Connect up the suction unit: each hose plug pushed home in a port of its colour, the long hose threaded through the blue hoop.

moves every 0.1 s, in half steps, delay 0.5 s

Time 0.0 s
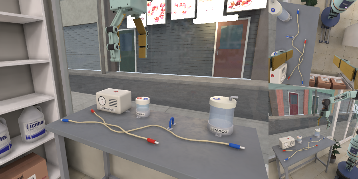C515 R495512408500600500450500413176e558395314

hold
B503500500
B512500500
B524500500
B536500500
B546500501
B555499501
B560499500
B563500500
B564500500
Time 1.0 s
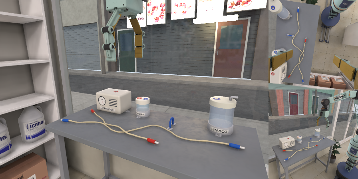C515 R489512411499600500450500413176e554395316

B562499501
B557499501
B550500501
B542500500
B531500500
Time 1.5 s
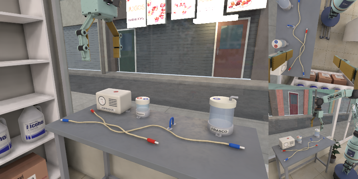C515 R463512426500600500451500413176e530395330

B519500500
hold
hold
hold
hold
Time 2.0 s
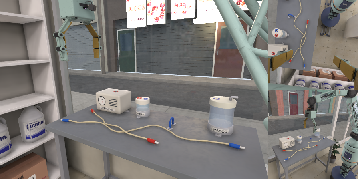C515 R440512439501600500451500413176e504395344

hold
hold
R498510511502502501460
R497522523505506505460
R494542545508508508460
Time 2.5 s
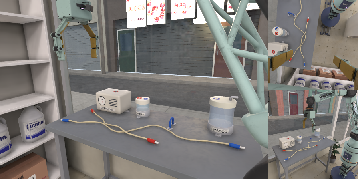C515 R437512440500600500451500413176e501395346

R490556562511510512460
R488572579511512514460
R489578585513514513460
R488578587515512513460
R485578586516512515460
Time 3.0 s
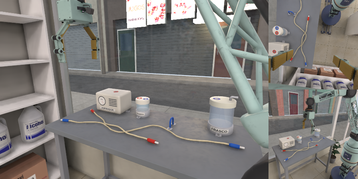C515 R437515444498600502448501414169e500395347

R488578589516512515460
R491580591516514515460
R486580588516514515460
R488578587518512514463
R488578587517512512500
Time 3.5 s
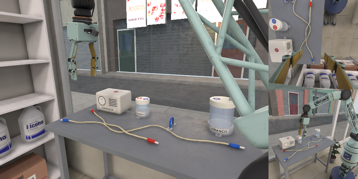C515 R433534464489599511440502420097e498403359

R488578587517512512500
R486580588516514515500
R488580589516514515500
R490580587518514514500
R487582583518512514500
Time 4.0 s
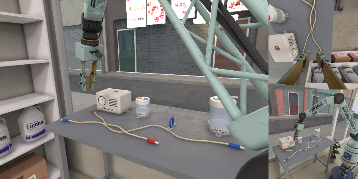C515 R430554487480595523431503428025e495414375

R490584578518512514500
R491584574515512513500
R493576557515512511500
R495564538513510511500
R496546517510506508500
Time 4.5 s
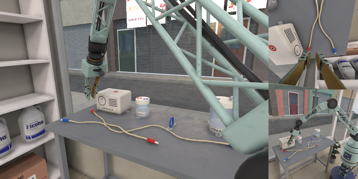C515 R426575509473590535423502437024e491430390

R500532508
hold
R500504500
hold
hold
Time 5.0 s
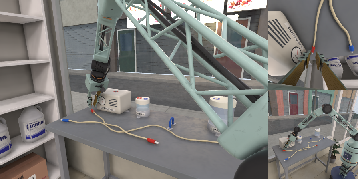C515 R424594523469583546417500444024e488446403

hold
R497514503500502500500
R496528507
R496534507
R497526507
R499512502
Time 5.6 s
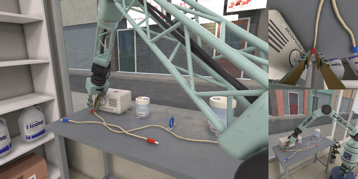C515 R424596524468582547417500444024e488448404

hold
hold
hold
R498502500500500500476
hold
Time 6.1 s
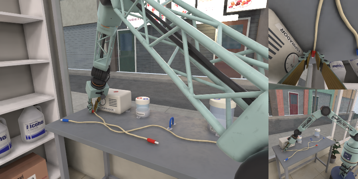C515 R423602525469582548416500445024e486452406

hold
hold
hold
hold
hold
R500500500
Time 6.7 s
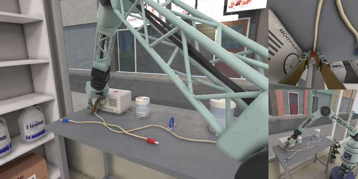C515 R423603525469582548416500445017e486453406

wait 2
R500494500
R500488500
R500480500499496494500
R500476500498492490500
R502474500497490486500
R504466501495486481500
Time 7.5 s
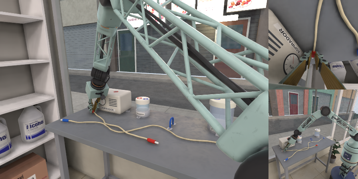C515 R423603525469582548416500445016e486453406

R504458501494482473500
R504450501492480467500
R504448501492480467500
R502450501492478467500
R502450501492478467500
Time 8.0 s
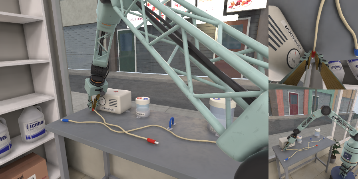C515 R423598525471584545419504441016e486451405

R502450501492478467500
R504450501492478465500
R504452501492478465500
R507454503494478465500
R509452502494478466500
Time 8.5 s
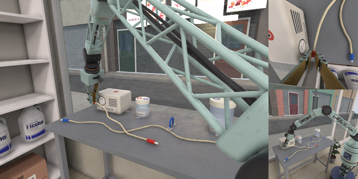C515 R425586525486592536435519427016e483450403

R511452504492478467500
R513456503492478465500
R518458506492478465500
R524460507494478465500
R529464510492478465500
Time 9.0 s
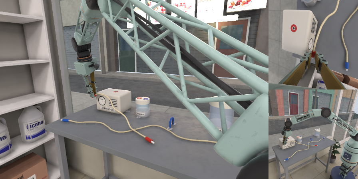C515 R426573526507595529458529414016e475456403

R533472509492478465500
R538480512492478465500
R542488513494476465500
R544494514494476465500
R546502514491478463500
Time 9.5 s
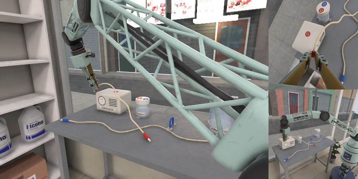C515 R431561527528592527485532406016e468466405

R546506514492478465500
R546512514492478465500
R546510512492476465500
R543516515492476465500
R542518513492476467500
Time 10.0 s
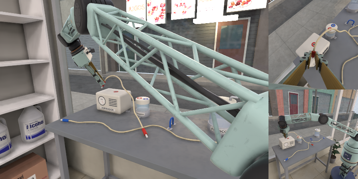C515 R442555531548583529513526404016e464475407

R531522509493478471500
R520524506494482475500
R509522502496490484500
R504516499498496492500
R500508498
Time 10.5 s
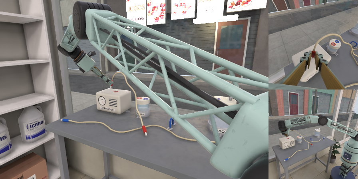C515 R454557535564568535537512408016e463479408

hold
R500502500498500500500
hold
hold
hold
